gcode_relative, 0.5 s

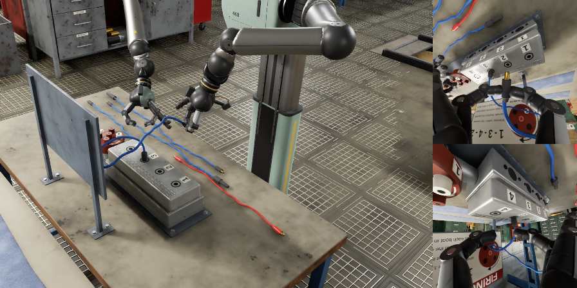R 589 -41 1033, 51 60 -61, -76 65 1, 27, tips 0 -23 129, 23 101 130, 0 21 131, -23 101 130. L 569 197 1133, 36 -22 -91, 53 85 0, 8, tips 0 16 128, 23 -104 128, 0 -10 131, -23 -103 128. Base. Camera 1306 1122 1838, -58 -61 -54, -75 66 5

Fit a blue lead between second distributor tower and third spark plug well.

T1 G91 G1 X-20.3 Y-119.6 Z-24.7 A-9.8 B9.9 C8.7 S26.7
T2 G91 G1 X-3.7 Y-119.9 Z0.7 A-0.1 B-0.5 C-0.7 S0.0
